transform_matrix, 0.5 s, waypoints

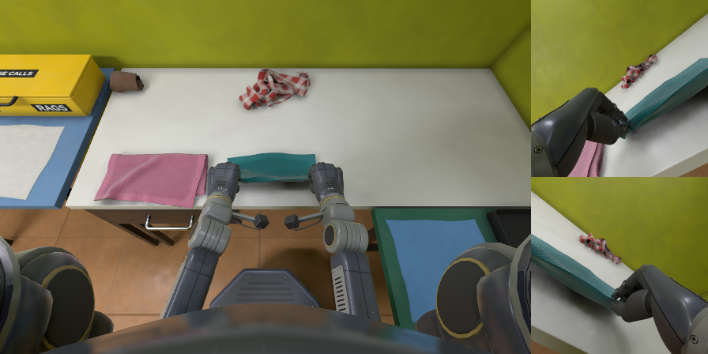R 415 -135 834, 50 2 -87, 86 4 50, 1, tips 16 36 125, 22 52 126, 1 52 126, -13 47 122, -28 49 109. L 416 84 834, 50 -3 -87, -87 5 -50, 0, tips 15 -37 125, 21 -52 126, 2 -53 127, -13 -47 122, -28 -49 110. Base. Head 0 62. Camera 95 0 1440, 47 0 -88, 0 -100 0
right matrix: -0.047 0.864 0.501 0.415 0.999 0.040 0.024 -0.135 0.001 0.502 -0.865 0.834; gripper: 0.001; thumb: 0.016 0.036 0.125; index: 0.022 0.052 0.126; middle: 0.001 0.052 0.126; ring: -0.013 0.047 0.122; little: -0.028 0.049 0.109
left matrix: -0.059 -0.866 0.497 0.416 -0.998 0.049 -0.033 0.084 0.004 -0.498 -0.867 0.834; gripper: 0.000; thumb: 0.015 -0.037 0.125; index: 0.021 -0.052 0.126; middle: 0.002 -0.053 0.127; ring: -0.013 -0.047 0.122; little: -0.028 -0.049 0.110
base: 0.000 0.000 0.000
head: -0.001 1.083

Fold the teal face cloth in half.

right matrix: -0.046 0.865 0.500 0.387 0.999 0.040 0.023 -0.135 0.000 0.500 -0.866 0.813; gripper: 0.000; thumb: 0.020 0.072 0.106; index: 0.018 0.029 0.115; middle: 0.005 0.039 0.120
left matrix: -0.058 -0.866 0.497 0.388 -0.998 0.048 -0.032 0.084 0.004 -0.498 -0.867 0.813; thumb: 0.020 -0.073 0.107; index: 0.019 -0.028 0.115; middle: 0.005 -0.040 0.120; ring: -0.013 -0.048 0.122
head: -0.001 1.081
